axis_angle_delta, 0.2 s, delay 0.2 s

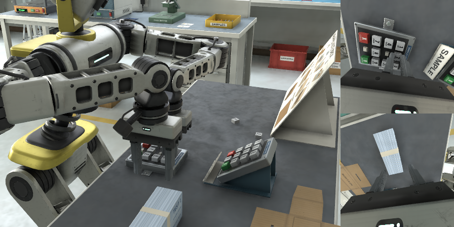R 369 -241 142, 0 0 -100, -100 0 0, 60. L 304 6 43, 0 0 -100, 100 0 0, 18. Base. Camera 670 -878 588, -35 84 -41, 93 38 -1

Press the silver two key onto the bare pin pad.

right position: 0.0 0.0 0.0
left position: 0.0 0.0 -0.1; rotation: -0.55 0.82 0.16 0.1; gripper: 3.3
